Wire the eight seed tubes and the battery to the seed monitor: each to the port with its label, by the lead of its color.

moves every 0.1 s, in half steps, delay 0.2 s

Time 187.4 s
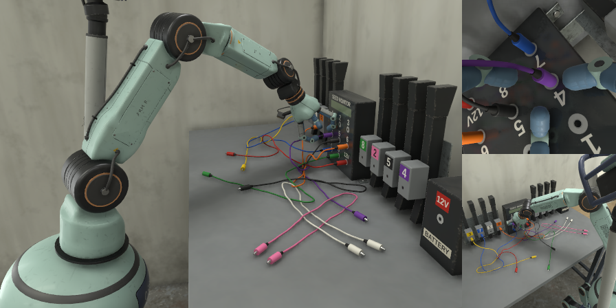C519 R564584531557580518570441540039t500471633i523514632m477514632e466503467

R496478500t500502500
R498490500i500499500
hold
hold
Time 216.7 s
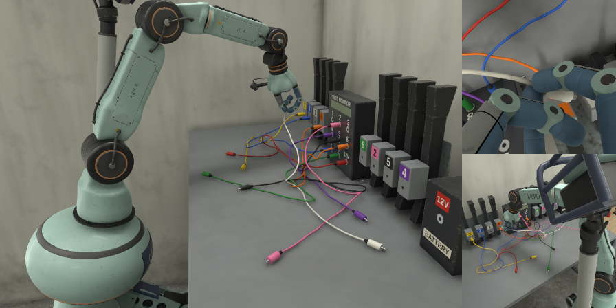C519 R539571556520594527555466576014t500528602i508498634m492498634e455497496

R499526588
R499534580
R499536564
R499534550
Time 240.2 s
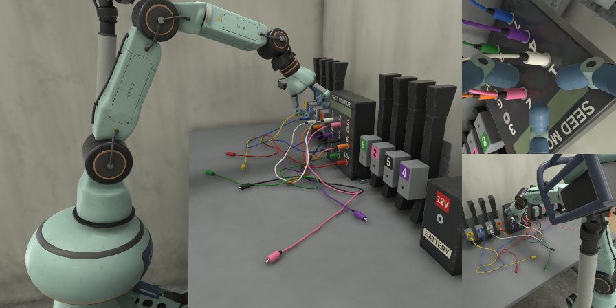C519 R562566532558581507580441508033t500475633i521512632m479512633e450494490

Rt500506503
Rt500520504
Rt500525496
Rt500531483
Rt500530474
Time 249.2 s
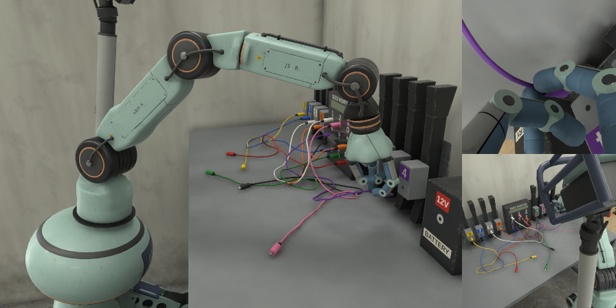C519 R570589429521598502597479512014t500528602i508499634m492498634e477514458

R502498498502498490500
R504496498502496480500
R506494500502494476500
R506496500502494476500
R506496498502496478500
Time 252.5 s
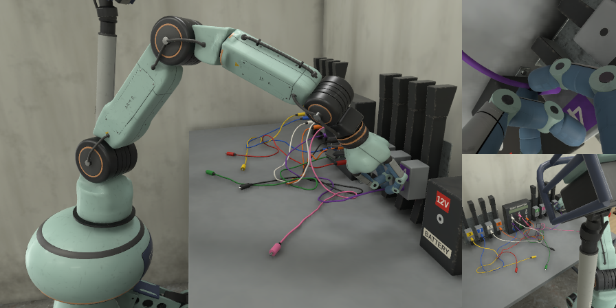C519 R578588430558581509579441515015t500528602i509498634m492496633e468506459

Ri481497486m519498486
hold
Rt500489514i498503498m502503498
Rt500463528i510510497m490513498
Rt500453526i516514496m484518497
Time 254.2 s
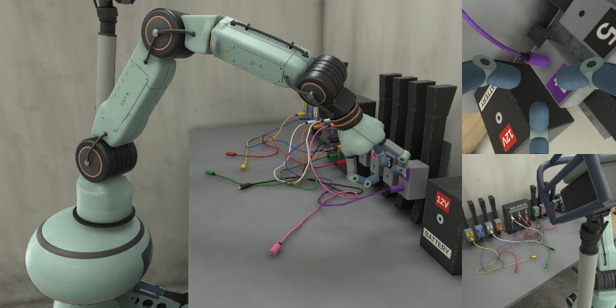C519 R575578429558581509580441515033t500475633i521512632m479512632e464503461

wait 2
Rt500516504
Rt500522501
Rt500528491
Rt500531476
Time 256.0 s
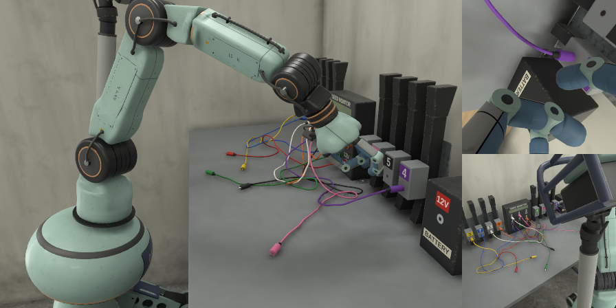C519 R561577427556583495582444495036t500529602i521512632m479512632e453495467

R446500491502560506500
R448502489504562508500
R448502487504562508500
R446502487504562506500
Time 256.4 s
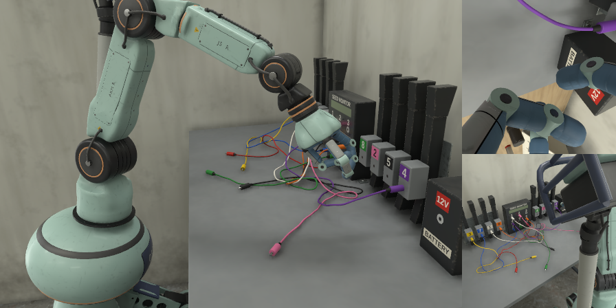C519 R549577424545586474574448458035t500529602i521512632m479512632e447491472

R446502487506564504500
R448504487506562504500
R448506487506562504500
R448510487508562504500
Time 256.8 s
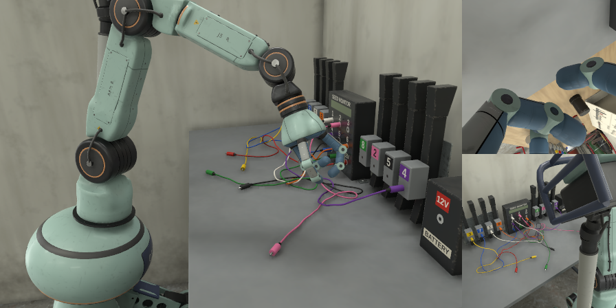C519 R537578421526588461549453427035t500529602i521512632m479512632e445490474

R450516487508562502500
R454524487508562502500
R456532489508562500500
R464540489508562500500
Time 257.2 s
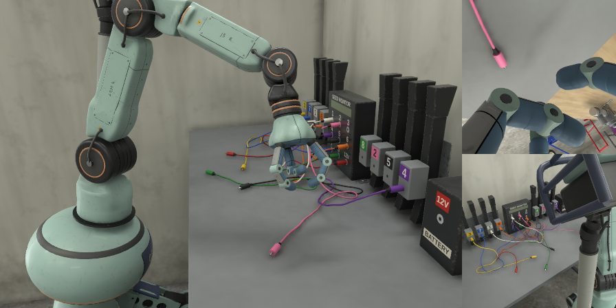C519 R524582418503591459506459409035t500528602i521512632m479512632e447491472

R470544492506558500500
R478546494506554498500
R486544496506548498500
R490540496504536498500
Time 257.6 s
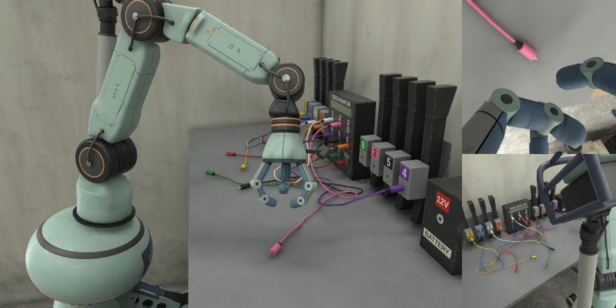C519 R518591416489593465471464412036t500529602i521512632m479512632e453495469

R492538498502522498500
R496522498
R498506500500502500500
R500500500
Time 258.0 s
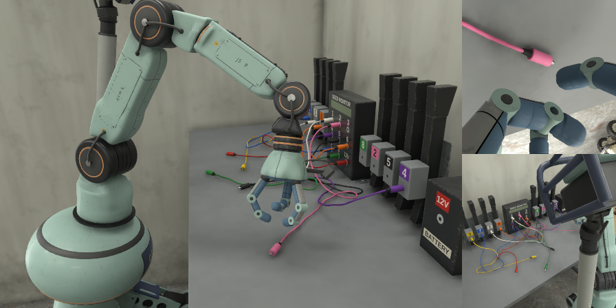C519 R516598416484594470454466418035t500528602i521512632m479512632e458497466

hold
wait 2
R502522502500502500500
R504542502500504500500
R506548502500504500500
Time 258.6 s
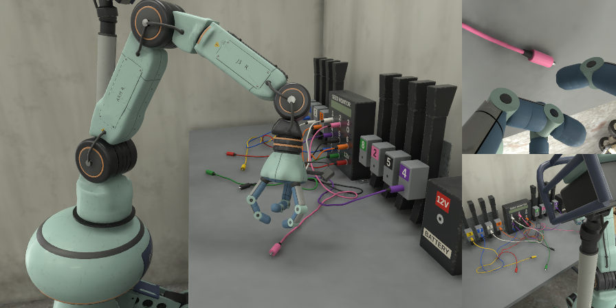C519 R516598416483594470454466418035t500528602i521512632m479512632e459498466

R504544504502504500500
R502536504
R500526502
R500514500
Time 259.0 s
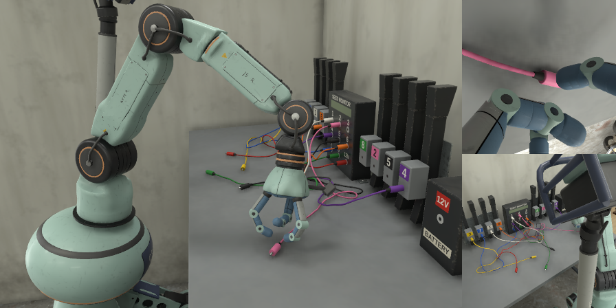C519 R517608416482594471452466419035t500529602i521512632m479512632e463501464

hold
hold
Ri490494503m510494503
Ri488493503m512493503
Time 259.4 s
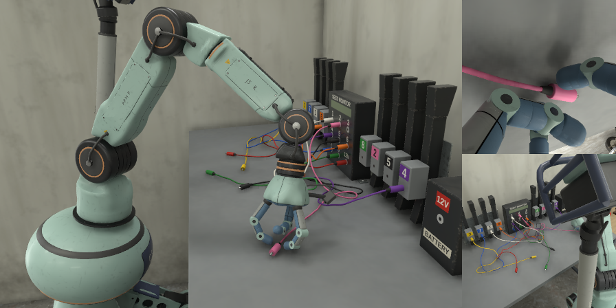C519 R517611416482594471452466419035t500528602i521512632m479512632e464502464

Ri486492499m514492499
Ri484490493m516490493
Ri483490490m517490490
Ri482492488m518492488
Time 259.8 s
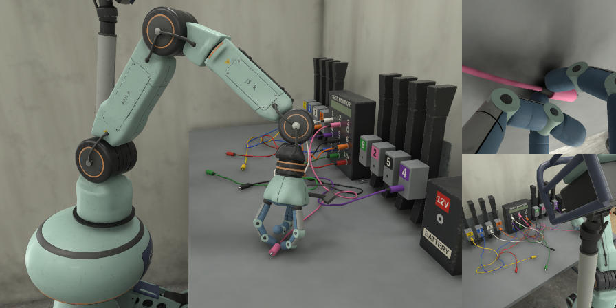C519 R517611416482594471452466419018t500529602i510505635m491505635e464502464

Rm518495488
Ri482497489m518498489
Ri483498489m517499489
hold
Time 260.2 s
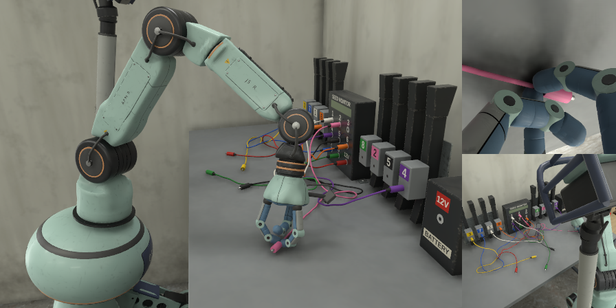C519 R517611416482594471452466419014t500529602i508498634m492498634e464502464

hold
R500474502
R502446502500498500500
R504440504500482500500
R506448508502464500500
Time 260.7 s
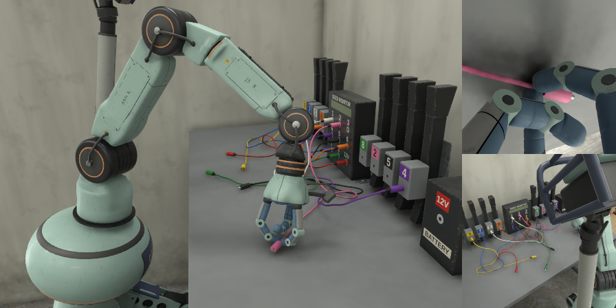C519 R517607417482594471452466419014t500529602i508498634m492498634e462500465

R512450514502452498500
R518450520502446498500
R526458530504442500500
R535466539504440502500
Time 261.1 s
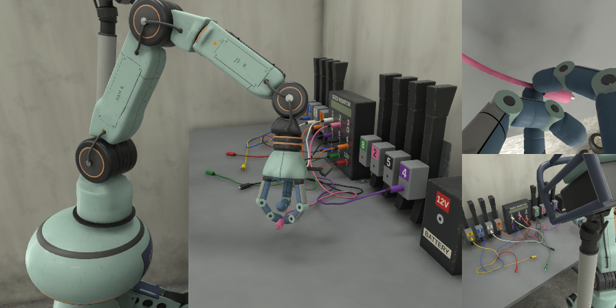C519 R519595419492595469476468409014t500528602i508498634m492498634e453494469

R539474543504440502500
R541480545504438500500
R541486545506438500500
R543490545504438502500
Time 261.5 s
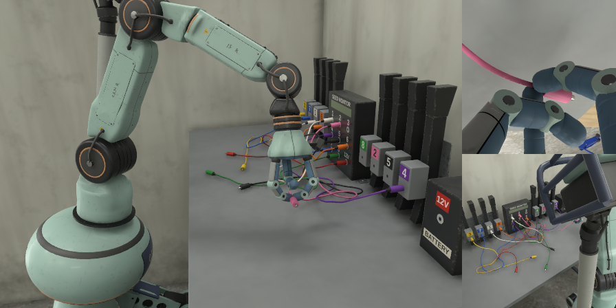C519 R527588428505595470519470407014t500529602i508498634m492498634e449492473

R543490545504440502500
R543492547504440502500
R543492545504438502500
R543492545504438504500
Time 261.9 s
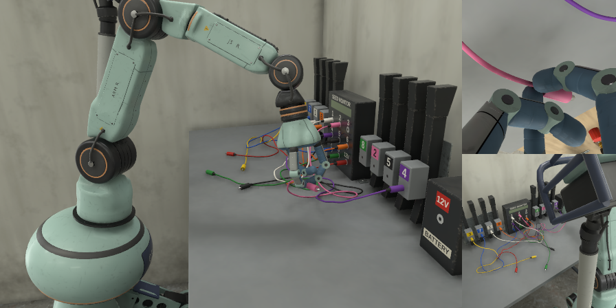C519 R537586438516596479560473424014t500528602i508498634m492498634e450492474

R543492545504438504500
R545494545502438504500
R545496545502438502500
R545500543502442502500
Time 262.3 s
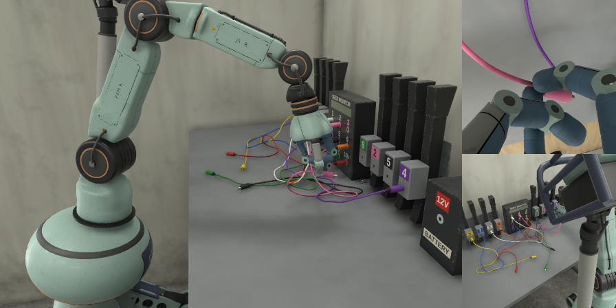C519 R546584448521597490588476459014t500529602i508498634m492498634e454495474

R541506535502446504500
R540512529502452504500
R542520523500468502500
R544524519500482500500
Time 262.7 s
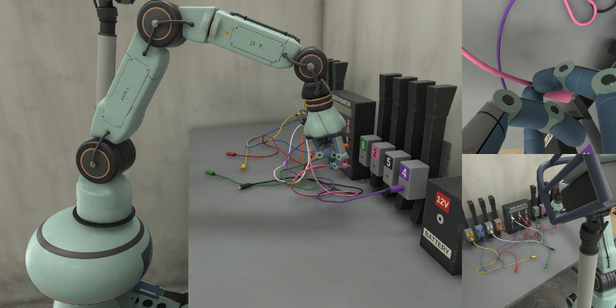C519 R556585457521598500598479499014t500529602i508498634m492498634e462499473

R542520513500492498500
R534512507
R520506504
R506504502500500500500
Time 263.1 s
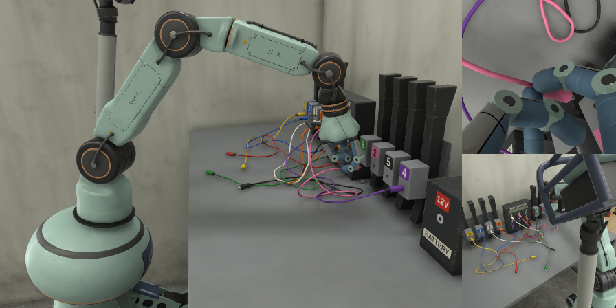C519 R565589461520598502597479512014t500528602i508498634m492498634e470505472

R500500500
hold
hold
hold
R506494498502494494500
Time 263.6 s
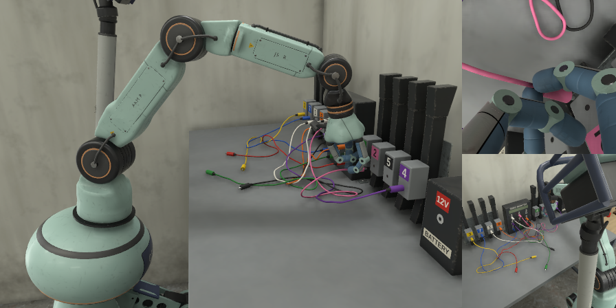C519 R566589461521598502597479512014t500529602i508498634m492498634e471506472

R510490496502490490500
R512492498502492492500
R514498500
R514500502
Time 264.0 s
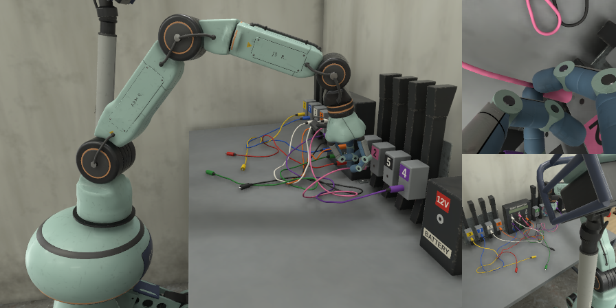C519 R568588461525597505595474516014t500528602i508498634m492498634e470505472

R512500502
R510500502
R510500500
hold
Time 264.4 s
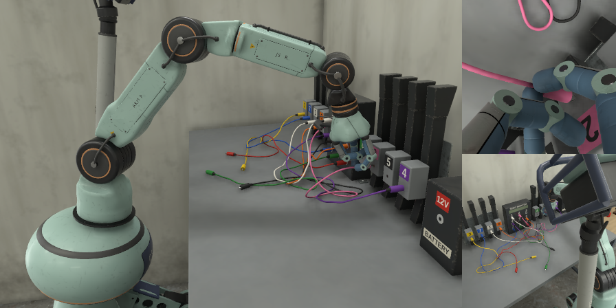C519 R571588461525597505595474517014t500529602i508498634m492498634e472507472

hold
hold
R508500502502500482500
R512500504505500466500
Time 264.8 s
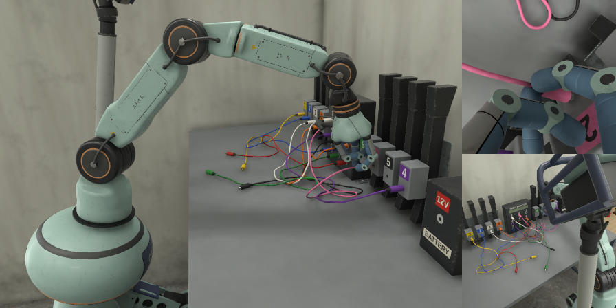C519 R571588461525597505595474517015t500528602i508497634m492497633e472508472

R512498504505500462500
R516498502505500462500
R520498502503500468500
R524496500502500476500
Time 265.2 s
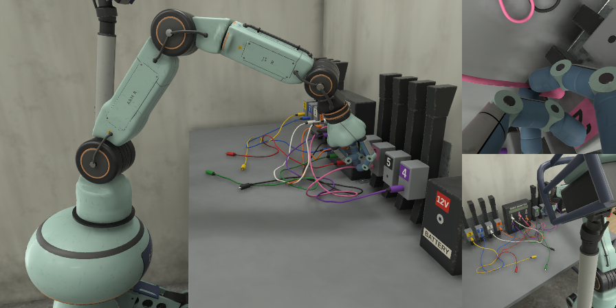C519 R574588462549587509586451515017t500529602i508494632m492493632e465501472

R528496502500500486500
R528496502i483505492
Ri483506493
R520496502
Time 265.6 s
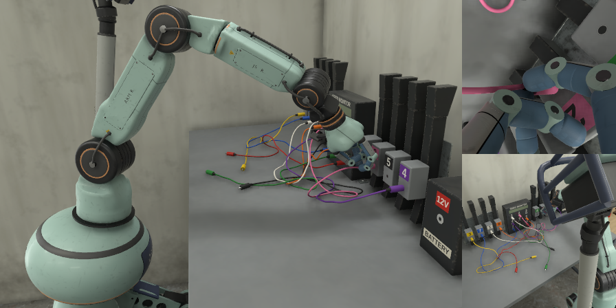C519 R576588462557582509580442515022t500529602i508489629m492488629e464501472

hold
hold
R508498500
R496498500
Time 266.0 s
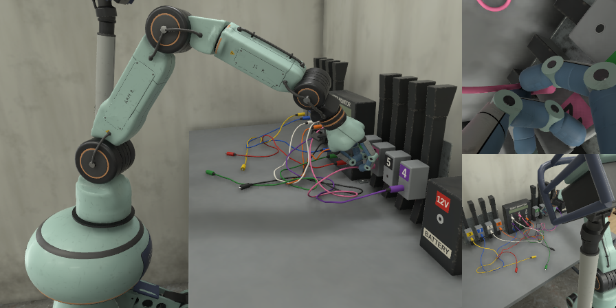C519 R577587462557581509580442515023t500528602i508488629m492486628e464501472

R484500500
R478500498
R484500500
R492498500
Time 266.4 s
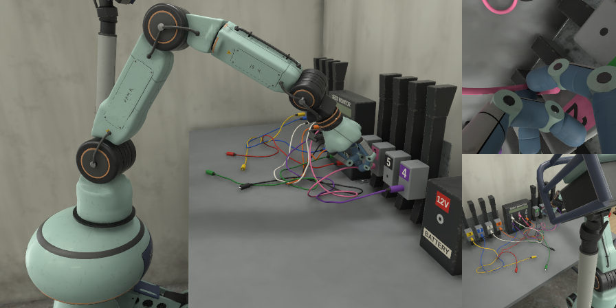C519 R574588462558581509580441515015t500529602i508496634m492495633e461499473

hold
hold
Rt500476523i504509497m495508498
Rt500448530i516514496m484515497
Ri517516495m482517496
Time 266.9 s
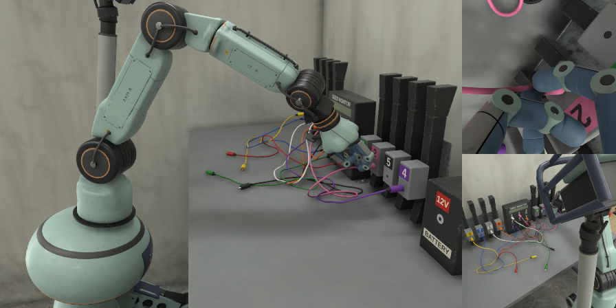C519 R573588462558581509580442515014t500528603i508499635m492497634e461499473

R498498500t500466511i512511499m489513499
R498488500t500480504i503503501m498504501
R496476500t500485503i498499502m502499502
R494466500t500490502
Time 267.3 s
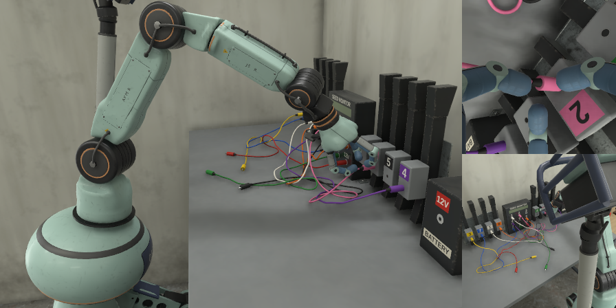C519 R573587462558581509580441515035t500479631i523514630m476514631e460498473

R494462498t500496501i498498501
R496468498t500506500m501499500
R496480498t500509499
R498490500
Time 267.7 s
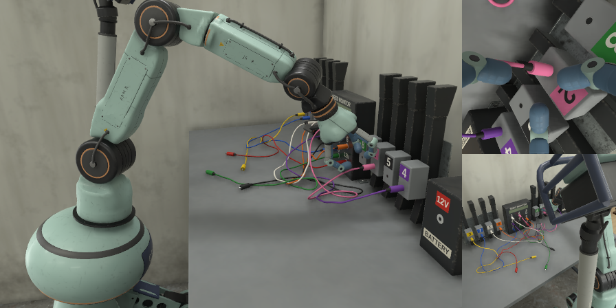C519 R572579462558581509580441515039t500467634i521512632m479513632e457496473

hold
R500500500
Rt500501500
Rt500506503
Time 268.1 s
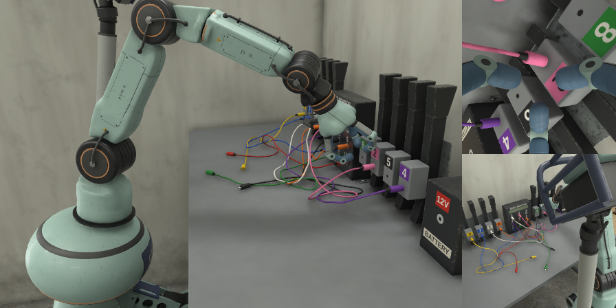C519 R571578461558581509580441515033t500476633i521512633m479512632e456496473

Rt500520504
Rt500525496
Rt500531483
Rt500530474
Rt500526473
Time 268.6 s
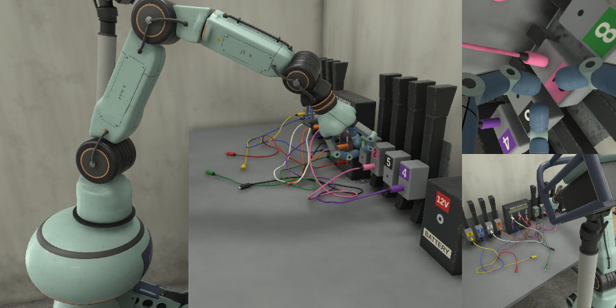C519 R571578461558581509580441515018t500502629i521512633m479512632e456496473

hold
hold
hold
hold
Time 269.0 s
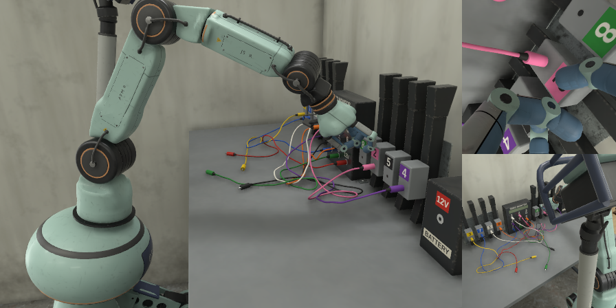C519 R571578461558581509580441515035t500528603i521512633m479512632e456496473

R470498500
R442494501500504500500
R440494505500520502500
R454498511500536504500
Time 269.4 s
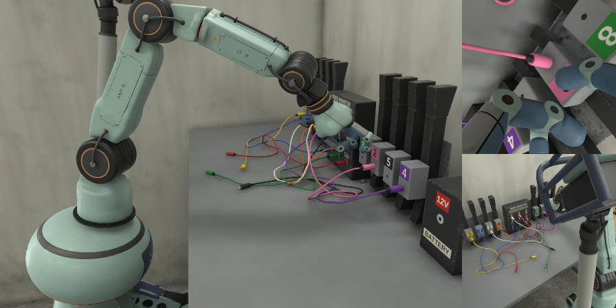C519 R565577461558581508580441514035t500528602i521512633m479512632e451493474

R458500517502548506500
R456500521502552506500
R454500523502556506500
R456500525502558506500
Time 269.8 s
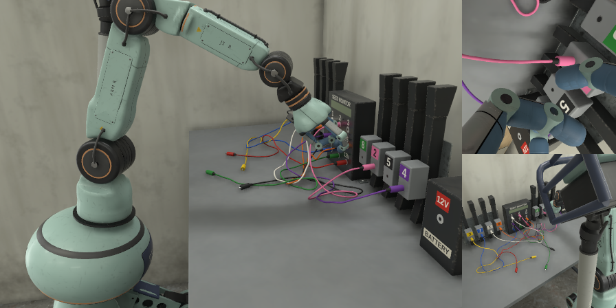C519 R555577464555583491582444487035t500528602i520512633m479512632e442489478

R458498527502558506500
R456500527502560506500
R456502529504562504500
R456502529506562504500
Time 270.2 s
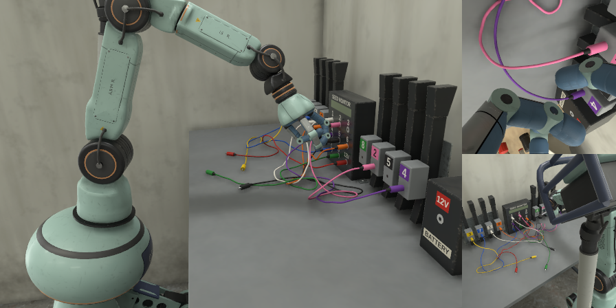C519 R544577469543586470571448453035t500528602i520512633m479512632e439488481

R456502529506562504500
R453502531506562504500
R455502531506560502500
R456504529506560502500
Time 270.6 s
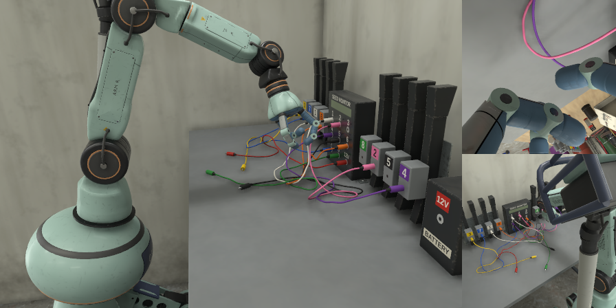C519 R533577475523588458543452424035t500528602i520512633m479512632e441489483

R454504529508560502500
R454504529508560502500
R456506529506562500500
R456510527506560500500
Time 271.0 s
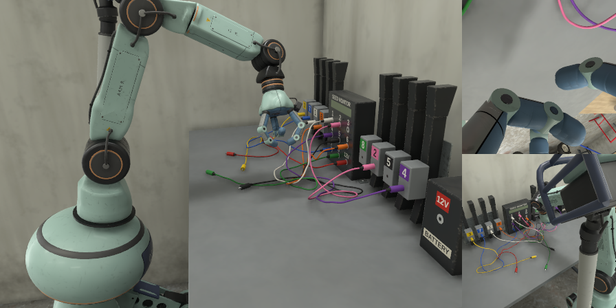C519 R523578482503590457506457410035t500528602i520512633m479512632e444490484

R456516525508560498500
R458520525508560498500
R462528521506558498500
R468534519506558498500
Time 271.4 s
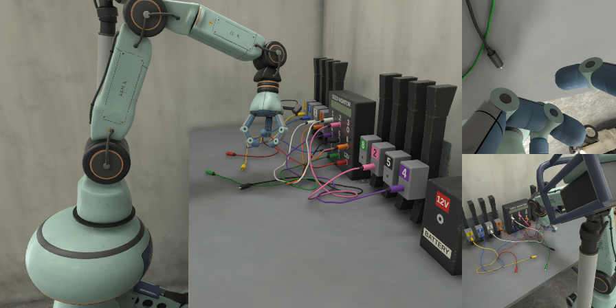C519 R512581488485592464465461415035t500528602i520512633m479512632e446491485

R474538516506554496500
R480538512504548496500
R484536508502536498500
R488536506502524498500
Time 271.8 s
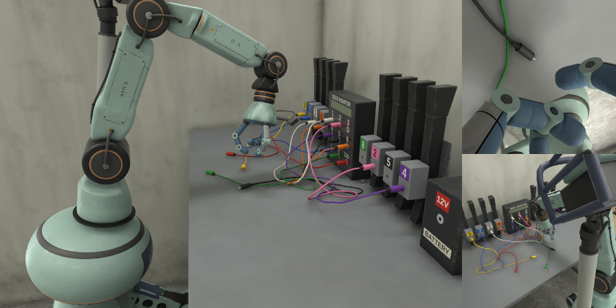C519 R506589491475594475433465435035t500528602i520512633m479512632e447492485

R492524504502512498500
hold
hold
R502528502
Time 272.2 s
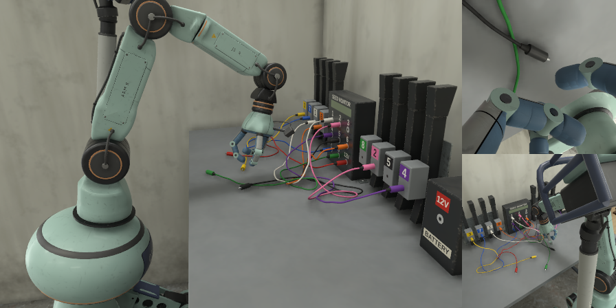C519 R504594493473594479425466443035t500528602i520512633m479512632e449492485

R504554504500498500500
R504562504500496502500
R502558502
R500546500
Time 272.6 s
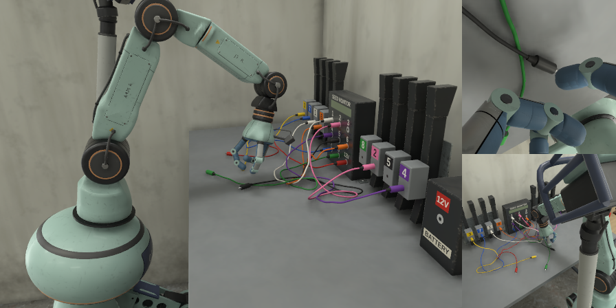C519 R505603493473594479426466442035t500528602i520512633m479512632e454495486

R500534500
R502518502
hold
hold
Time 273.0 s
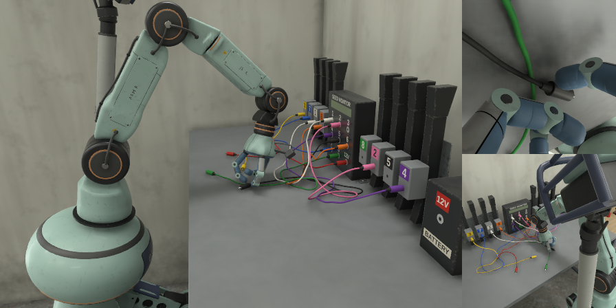C519 R505611493473594479427465441035t500528602i520512633m479512632e458497488

hold
Ri488493503m512493503
Ri487492500m513492501
Ri485492498m514492498
Ri484491492m516490493
